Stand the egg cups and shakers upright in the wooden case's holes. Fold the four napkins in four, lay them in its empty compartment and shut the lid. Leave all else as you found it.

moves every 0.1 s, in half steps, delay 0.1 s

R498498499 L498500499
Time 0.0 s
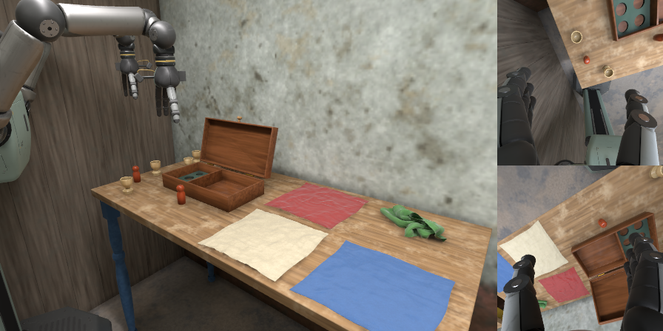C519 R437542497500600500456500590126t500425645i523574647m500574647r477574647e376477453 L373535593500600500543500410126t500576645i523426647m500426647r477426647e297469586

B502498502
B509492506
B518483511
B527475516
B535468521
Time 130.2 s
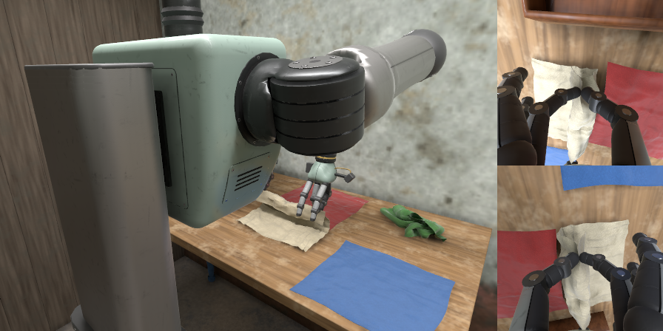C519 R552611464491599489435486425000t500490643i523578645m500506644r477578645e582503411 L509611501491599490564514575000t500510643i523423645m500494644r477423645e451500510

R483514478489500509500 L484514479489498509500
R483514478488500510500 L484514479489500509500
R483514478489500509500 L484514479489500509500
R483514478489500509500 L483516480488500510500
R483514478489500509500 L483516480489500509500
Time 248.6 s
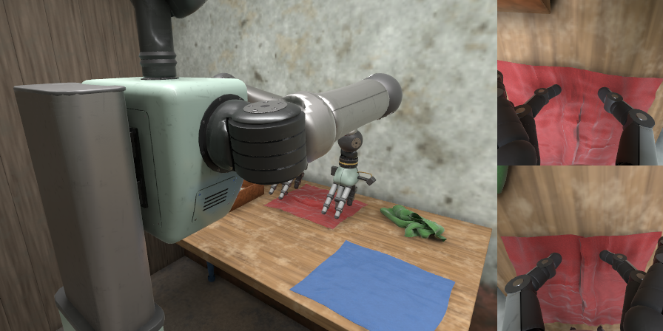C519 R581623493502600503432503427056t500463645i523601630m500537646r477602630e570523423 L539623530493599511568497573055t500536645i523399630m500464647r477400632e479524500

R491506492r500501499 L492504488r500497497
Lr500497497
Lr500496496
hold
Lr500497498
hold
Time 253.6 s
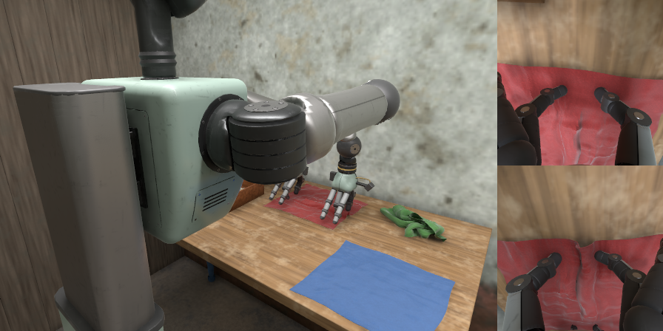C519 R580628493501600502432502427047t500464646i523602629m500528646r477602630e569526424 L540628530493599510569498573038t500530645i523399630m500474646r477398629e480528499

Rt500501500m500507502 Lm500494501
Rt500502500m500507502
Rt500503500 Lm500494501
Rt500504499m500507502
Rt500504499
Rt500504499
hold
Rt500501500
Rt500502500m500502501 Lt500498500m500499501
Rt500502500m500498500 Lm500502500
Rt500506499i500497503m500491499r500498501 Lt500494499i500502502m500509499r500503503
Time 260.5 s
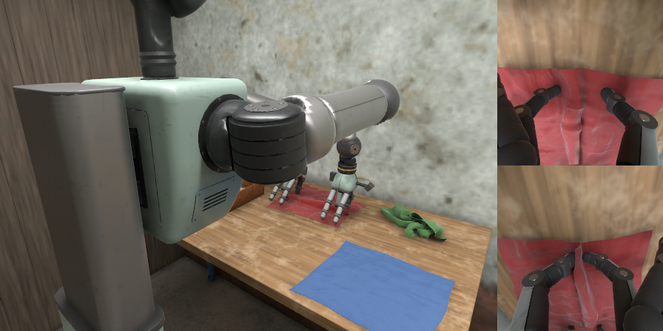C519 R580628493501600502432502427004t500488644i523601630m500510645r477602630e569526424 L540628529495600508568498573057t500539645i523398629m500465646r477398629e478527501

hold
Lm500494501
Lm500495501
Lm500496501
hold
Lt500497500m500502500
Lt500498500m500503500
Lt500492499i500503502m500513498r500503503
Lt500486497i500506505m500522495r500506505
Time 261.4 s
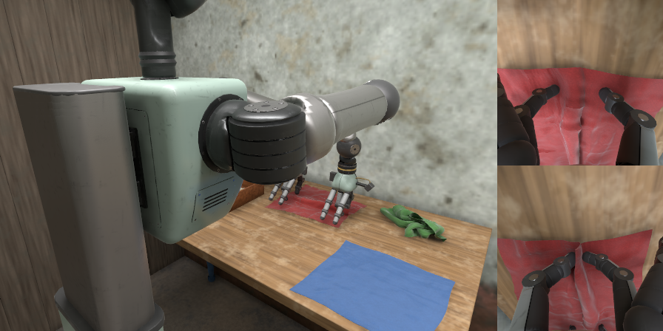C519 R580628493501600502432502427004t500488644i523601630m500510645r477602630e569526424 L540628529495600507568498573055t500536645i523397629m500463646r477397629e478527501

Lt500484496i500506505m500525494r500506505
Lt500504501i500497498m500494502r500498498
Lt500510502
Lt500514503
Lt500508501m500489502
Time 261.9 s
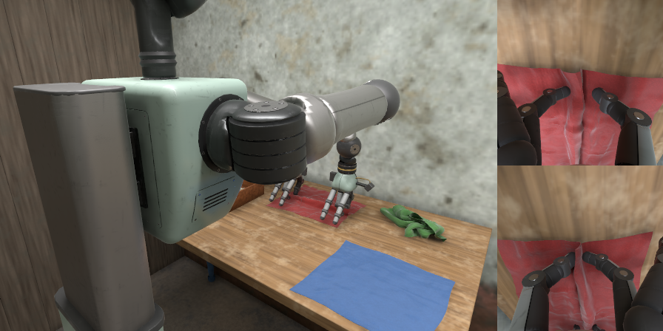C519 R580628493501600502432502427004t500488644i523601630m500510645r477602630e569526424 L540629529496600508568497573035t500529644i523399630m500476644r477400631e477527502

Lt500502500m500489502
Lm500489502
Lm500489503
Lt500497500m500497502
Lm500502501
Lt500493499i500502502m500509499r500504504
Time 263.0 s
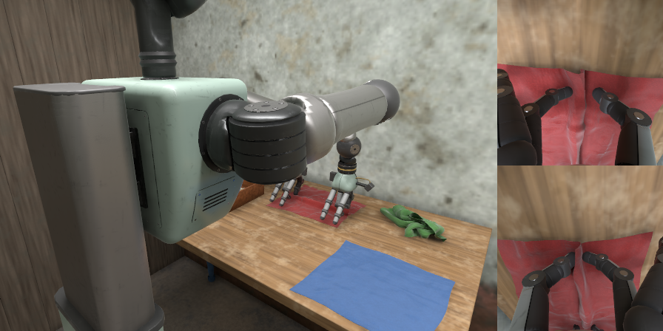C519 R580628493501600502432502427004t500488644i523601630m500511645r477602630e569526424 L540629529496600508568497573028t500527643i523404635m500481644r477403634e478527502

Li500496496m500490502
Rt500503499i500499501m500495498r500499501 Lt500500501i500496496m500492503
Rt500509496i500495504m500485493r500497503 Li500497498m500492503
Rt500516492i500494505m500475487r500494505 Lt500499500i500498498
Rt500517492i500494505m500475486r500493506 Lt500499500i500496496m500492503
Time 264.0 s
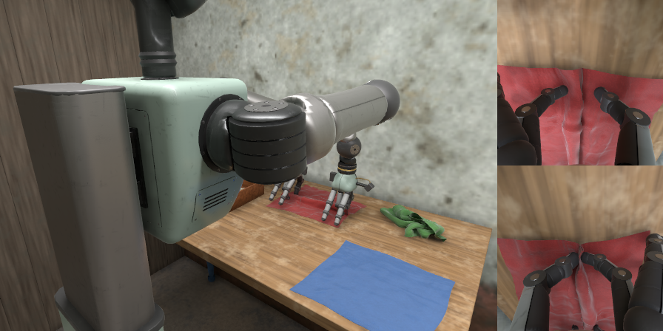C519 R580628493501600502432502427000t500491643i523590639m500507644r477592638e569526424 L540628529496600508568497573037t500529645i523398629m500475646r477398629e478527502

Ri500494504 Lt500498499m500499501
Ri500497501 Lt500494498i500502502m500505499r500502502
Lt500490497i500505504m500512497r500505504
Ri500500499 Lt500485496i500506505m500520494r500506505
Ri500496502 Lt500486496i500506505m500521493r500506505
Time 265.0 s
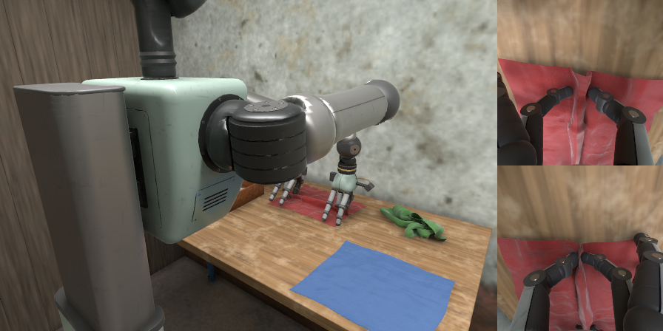C519 R580628493501600502432502427000t500491643i523579645m500508644r477590640e569526424 L540629529496600508568497573022t500522644i523398630m500482645r477398630e477527502

Lt500498499m500501500
Lt500493498i500502502m500508498r500501501
Lt500489497i500506505m500513496r500504503
Lt500488496i500507506m500515494r500506505
Lt500486495i500507505m500517493r500507505
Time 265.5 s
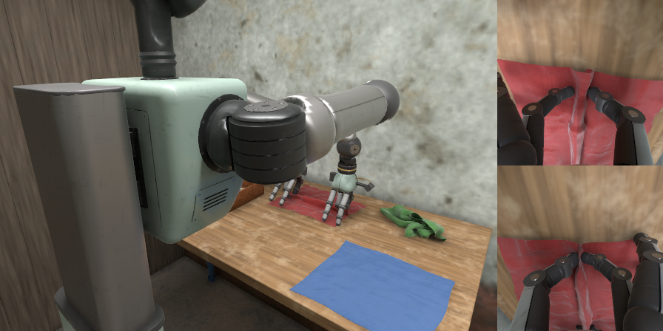C519 R580628493501600502432502427000t500491643i523579645m500508644r477590640e569526424 L540629529496600508568497573014t500519644i523400631m500488644r477401632e477527502

L497498497t500489497i500506505m500512496r500506505
Lt500492498i500507505m500509497r500507505
Li500507504r500507504
L497498500t500493498m500507498r500504503
L499496498t500492497i500504502m500509497r500503502
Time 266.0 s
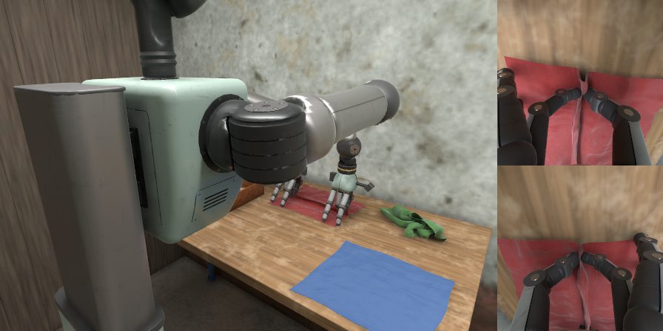C519 R580628493501600502432502427000t500491643i523579645m500508644r477590640e569526424 L540629529496600508568497573000t500512643i523410639m500495642r477411640e477527502

Lt500485494i500506503m500518491r500503501
Lt500483492i500507504m500521488r500500499
Lr500501500
Lt500483492i500505502m500522488r500505502
Lr500507503
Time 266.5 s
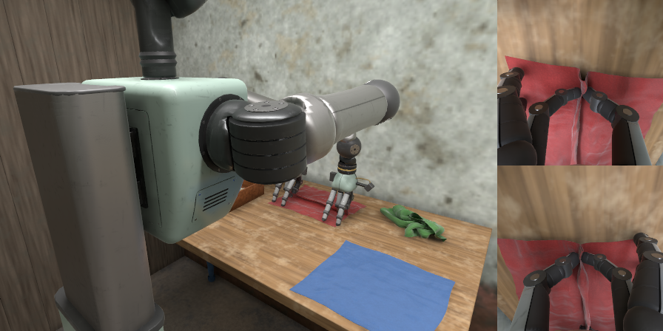C519 R580628493501600502432502427000t500491643i523579645m500508644r477590640e569526424 L540628529495600508568497573000t500512643i523419644m500495643r477414641e477527502

Lr500506503
Lr500504502
hold
R497498497 L497494500t500482491
R497490497 L496488498
R497480497 L495480497499498498500
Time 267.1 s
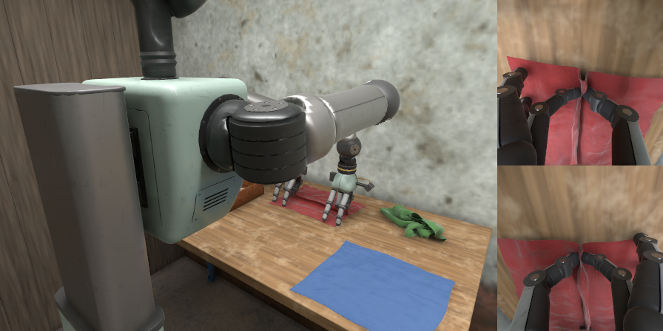C519 R580628493501600502432502427000t500491643i523579645m500508644r477590640e569526424 L540628529495600508569498573000t500512643i523422645m500495643r477421645e477527502

R493470495500498500500 L493472495
R492468494 L492470494499498498500
R495468494 L494470492499498498500
R496470495498498501500 L495470494497498500500
R496470495 L493470495497498500500
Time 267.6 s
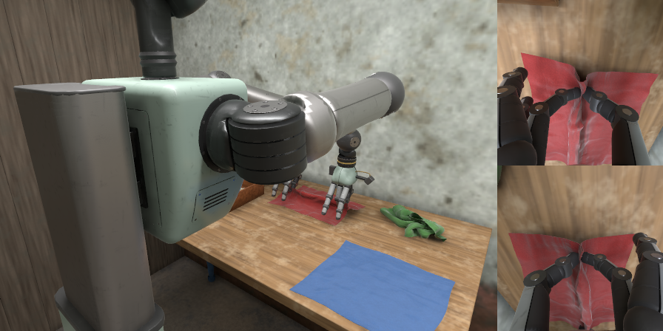C519 R579621492501600502433502426000t500491643i523578645m500508644r477590640e571522422 L539621528496600507567497574000t500512643i523422645m500495643r477422645e474522504

R496476495 L493476495
R496482495 L495482497499500498500
R496490495 L497490497
hold
hold
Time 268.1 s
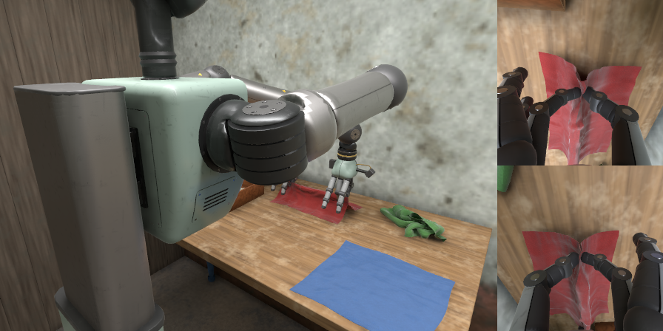C519 R578616491501600501433501426000t500491643i523578645m500508644r477590640e571518421 L538616527497600505567498574000t500512643i523422645m500495643r477422645e472518505

hold
R497490497500498500500 L496492495
R496480495 L495480494499498498500
R494464492 L491464492496498498500
R489450491 L487450488496498498500
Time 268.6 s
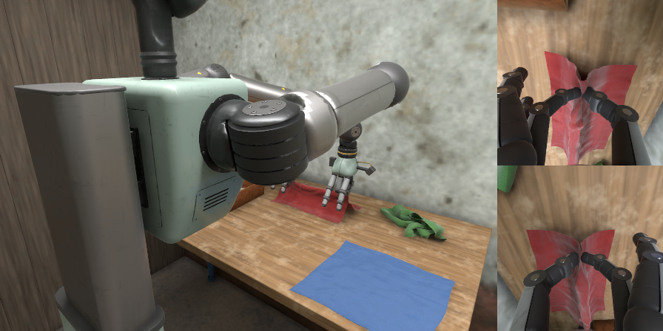C519 R578614491501600501434501425000t500491643i523578645m500508644r477590640e571517420 L538614527497600505566498575000t500512643i523422645m500495643r477422645e471517506

R490440488498498501500 L487444485495498497500
R488440486 L486442483
R483444480 L480444480496500498500
R475452471e500456479 L475452471e470454505
R471458462e502450472 L469458463e464454504
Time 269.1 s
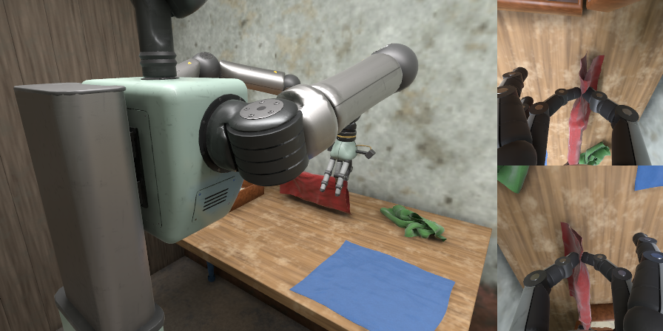C519 R575598487500600500434500424000t500491643i523578645m500508644r477590640e572508416 L533598522500600500565500576000t500512643i523422645m500495643r477422645e464508509

R465464459498498501500e505462469 L465464459e465468508
R464470457 L465470459e462472508
R464474457e507472468 L465474459e464464501
R461482454e504468468 L461482454e466468503
R459488451e505476469 L459488451e465482508
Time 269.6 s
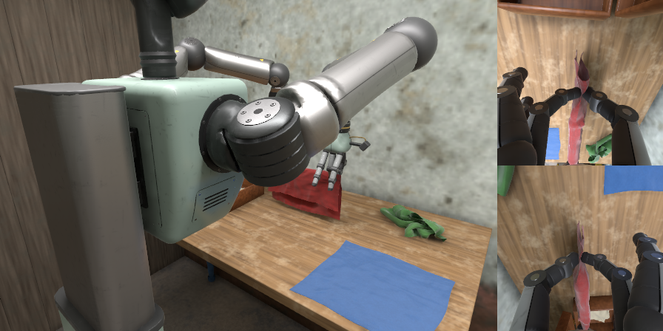C519 R565590476500600500435500424000t500491643i523578645m500508644r477590640e574498406 L524590511500600501566500575000t500512643i523422645m500495643r477422645e454497510

R460494453 L457496452e468494511
R458500454 L457500452e469494510
R458500454 L460500453e471494509
R459498451 L460498453497498500500e475498508
R457498450 L457498450e475498508
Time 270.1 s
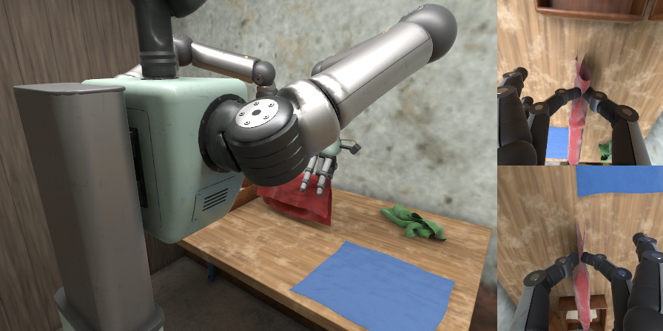C519 R554589464500600500435500424000t500491643i523578645m500508644r477590640e577494398 L513589499500600500566500576000t500512643i523422645m500495643r477422645e445494513

R460498453 L460498453500500500500
R465500459 L465500459
R472500466 L470500465500498500500
R482500479500494500500 L482500479500494500500
R491500489500490500500 L491500489498492501500
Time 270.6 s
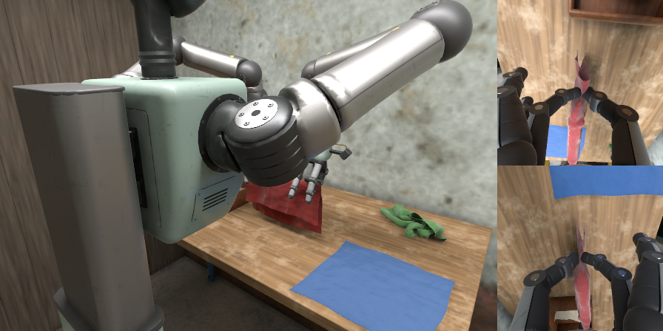C519 R546589453500600500435500424000t500491643i523578645m500508644r477590640e579493392 L505589488500600500565500576000t500512643i523422645m500495643r477422645e439493514

R496500495498488501500 L495500494498490501500
R497500497498488501500 L496500495500488500500
R495500497500490500500 L497500497500488500500
R495500497500490500500 L496500495500490500500
R496498495500488500500 L496500495500490500500
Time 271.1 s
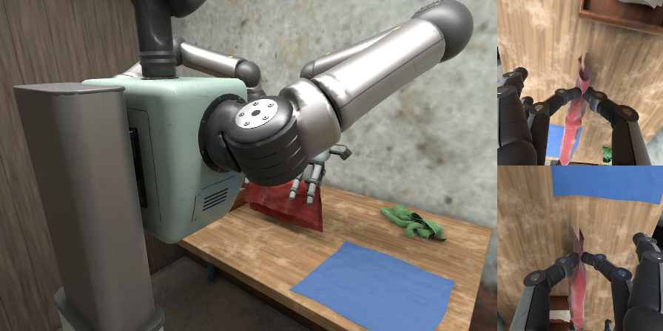C519 R544589452499600500444499417000t500491643i523578645m500508644r477590640e580493392 L503589487500600500556500583000t500512643i523422645m500495643r477422645e439494515

R497498497500488500500 L497500497500488500500
R497500497500490500500 L497500497500488500500e503494495
R499500498500490500500 L497500497501490502500e504486492
R499500498500490500500 L499500498501490502500e501482492
R497500497501490502500 L499500498500488500500
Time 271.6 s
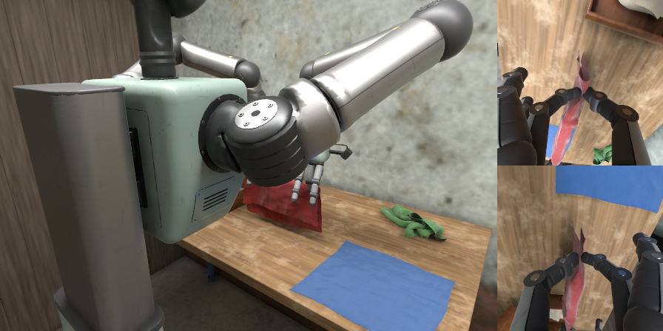C519 R544589451499600499453499412000t500491643i523578645m500508644r477590640e579493392 L503589486499600500548500588000t500512643i523422645m500495643r477422645e439493514

R497500497501488502500 L497500497500488500500
R497500497500488500500 L497500497500490500500
R499500498500490500500 L499500498500490500500
R499500498500490500500 L499498498500488500500
R497500497500488500500 L497498497500488500500e500496497
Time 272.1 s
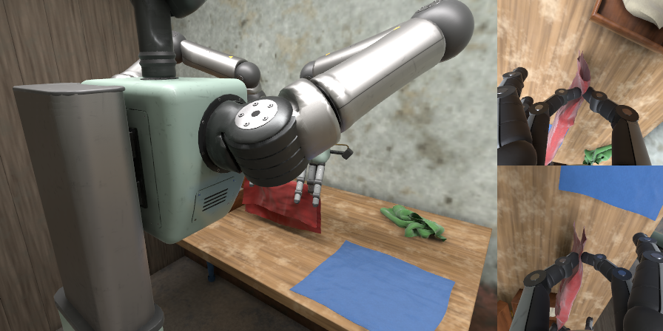C519 R544590451498600500462499408000t500491643i523578645m500508644r477590640e580493391 L503590486499600500538500593000t500512643i523422645m500495643r477422645e439492513

R497500497500488500500 L497500497500490500500
R497500497500490500500 L497500497500490500500
R497500497500490500500 L496500498500490500500
R497500497500488500500 L496500498500488500500
R499500498502488499500e497492497 L499500498500488500500
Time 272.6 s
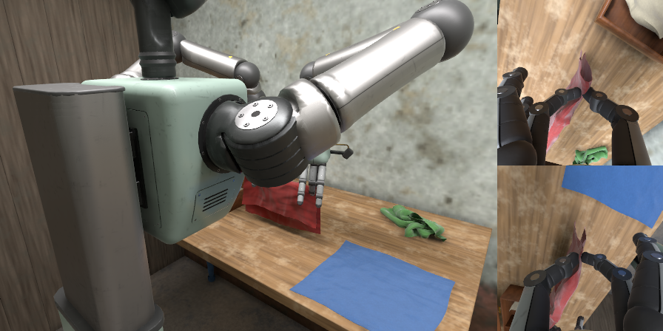C519 R544590451498600499472499404000t500491643i523578645m500508644r477590640e579493391 L502590486499600500528501596000t500512643i523422645m500495643r477422645e439492513

R497500497501490502500 L499500498501490502500
R497498497501490502500 L497500497501490502500
R499498498500488500500 L499500496500488500500
R499500498500488500500 L497500497500488500500
R497500497500490500500 L497500500500490500500
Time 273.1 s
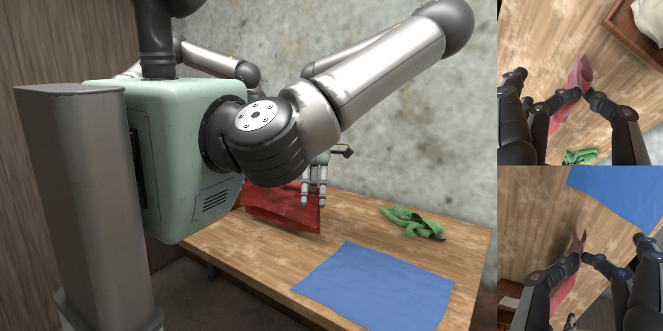C519 R544590451498600499483499402000t500491643i523578645m500508644r477590640e579492391 L502590486498600500518500598000t500512643i523422645m500495643r477422645e439492513

R497500497500490500500 L497500497500490500500
R497500497500488500500 L497500497500488500500
R497500497500488500500 L497500497500488500500
R497500497500490500500 L499500498500490500500
R499500498500490500500 L499500498500490500500
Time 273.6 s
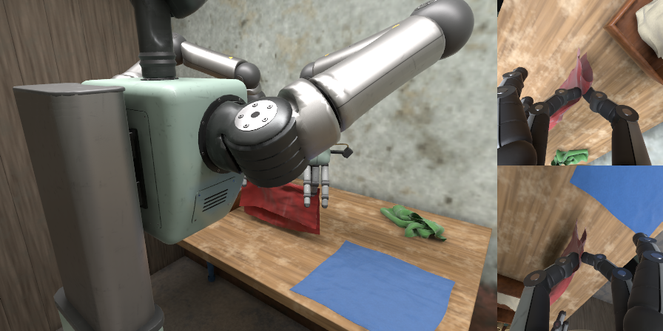C519 R543590450498600499493499400000t500491643i523578645m500508644r477590640e579492391 L502590485498600500507501600000t500512643i523422645m500495643r477422645e439493514

R499500498500490500500 L496500498500488500500
R497500497500488500500 L496500498500488500500
R497500497501488502500 L497500497500490500500
R499500496501490502500 L499500498501490502500
R499500496500490500500 L499500498501488502500
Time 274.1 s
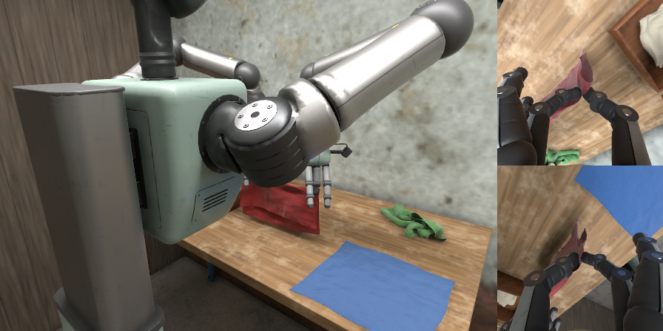C519 R543590450497600499503499400000t500491643i523578645m500507644r477590640e579492391 L502591485498600499497501600000t500512643i523422645m500495643r477422645e439494514

R497498497500490500500 L497498497500490500500
R499498498500494500500 L496498498500494500500
hold
R499500498 L499500498
hold
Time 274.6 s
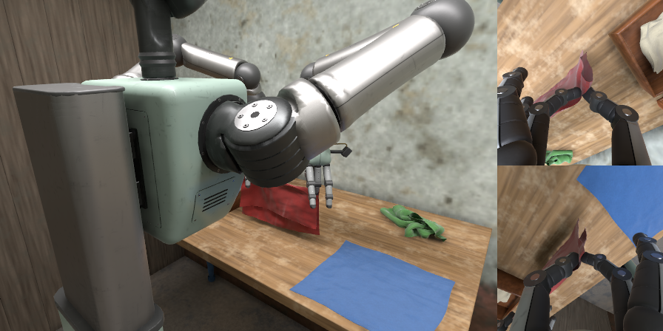C519 R543590450497600499509499400000t500491643i523578645m500507644r477590640e579492390 L501590485497600499491500600000t500512643i523422645m500494643r477422645e440494514

hold
R499498498500494500500 L499500498500496500500
R497500497500490500500 L499500498500490500500
R497500497500490500500 L497500497500488500500
R497500497500488500500 L496500498500488500500e499496498
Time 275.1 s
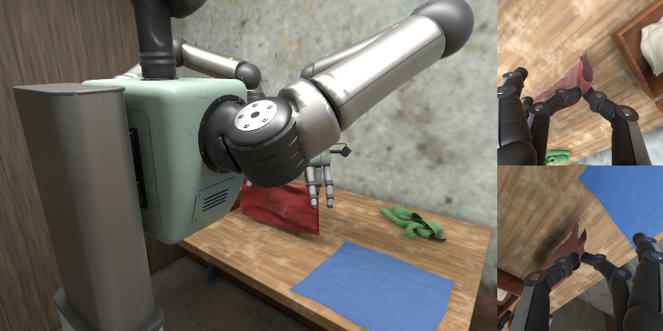C519 R543591450497600499513499401000t500491643i523578645m500507644r477590640e579492391 L502591485497600499487500599000t500512643i523422645m500495643r477422645e440494514

R499500498500488500500 L496500498500490500500
R497500497500488500500 L499498498500490500500
R497500497501490502500 L499500498500488500500m500523487
R500500497501490502500 L496500498500488500500
R500500497500490500500 L496500498500490500500e500494497
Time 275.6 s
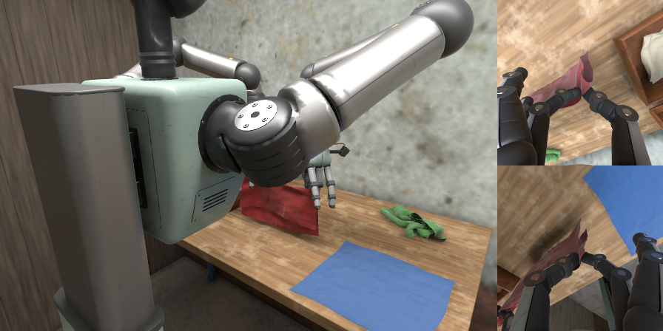C519 R542591450497600499523500403000t500491643i523578645m500507644r477590640e579492391 L501591485497600499476501597000t500512643i523422645m500494643r477422645e440494514

R497498497500488500500t500517491 L499500498501490502500e503488495
R497498497502488499500 L497500500501488502500e502488493
R499500496500488500500m500474485 L496500498500488500500
R497500497500490500500 L497498497500490500500e497492497
R499500498500490500500 L497500500500488500500
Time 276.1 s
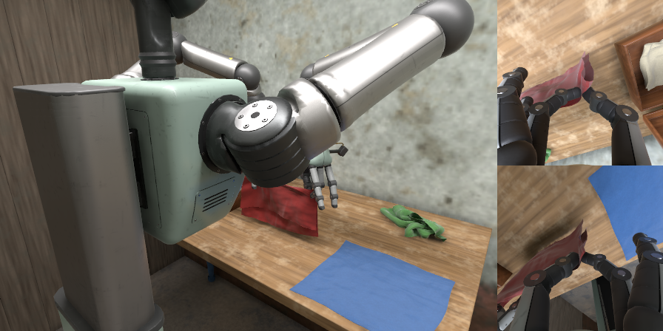C519 R542591449497600498534500406000t500491643i523578645m500507645r477590640e579491391 L501591484497600498467500594000t500512643i523422645m500494643r477422645e440492513

R499500498500488500500 L497500500500488500500
R499500496500488500500e497494500 L496500498500488500500
R499500496500490500500 L496500498501488502500
R499500496500490500500 L496500498501490502500
R499500496500488500500 L497500500500490500500
